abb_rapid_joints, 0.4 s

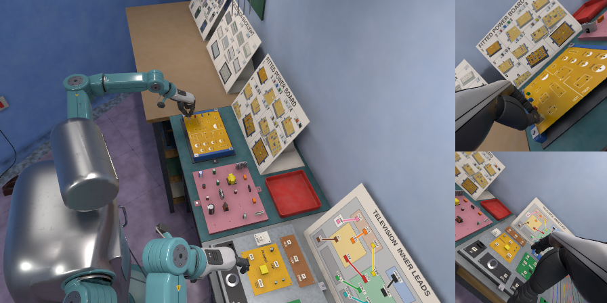R joints 137 65 -73 130 98 -102 65, 402 -254 1120, 0 0 -100, 100 0 0, 96, tips 15 -12 123, 21 106 124, 4 106 125. L joints 92 99 -80 106 85 -49 10, 478 520 908, 6 0 -100, -100 -1 -6, 0, tips 15 -42 124, 17 -52 126, 6 -44 66. Torso joints 195. Base. Camera 317 -536 1916, 20 61 -76, 96 -28 3
T_ROB_R: MoveAbsJ [137.0,65.2,-72.9,130.0,98.0,-101.6,65.4], vmax, fine, tool0;
T_ROB_R: g_MoveTo 96.0;
T_ROB_R: Set_thumb [15.0,-12.0,123.1];
T_ROB_R: Set_index [21.2,105.6,124.3];
T_ROB_R: Set_middle [4.0,106.3,125.3];
T_ROB_L: MoveAbsJ [92.1,99.2,-79.8,106.2,85.1,-48.7,10.2], vmax, fine, tool0;
T_ROB_L: g_MoveTo 0.0;
T_ROB_L: Set_thumb [15.0,-42.4,123.7];
T_ROB_L: Set_index [16.7,-52.2,125.5];
T_ROB_L: Set_middle [6.4,-43.5,65.5];
Set_torso [195.3];
Set_base [0.0,0.0,0.0];

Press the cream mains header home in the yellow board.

T_ROB_R: MoveAbsJ [137.1,65.2,-72.8,129.9,98.2,-101.7,65.3], vmax, fine, tool0;
T_ROB_L: MoveAbsJ [92.4,98.8,-78.5,106.7,85.1,-50.8,10.9], vmax, fine, tool0;
T_ROB_L: Set_thumb [16.0,-49.5,121.7];
T_ROB_L: Set_index [17.7,-44.3,122.6];
T_ROB_L: Set_middle [6.4,-44.8,63.9];
Set_base [-0.1,0.1,0.0];
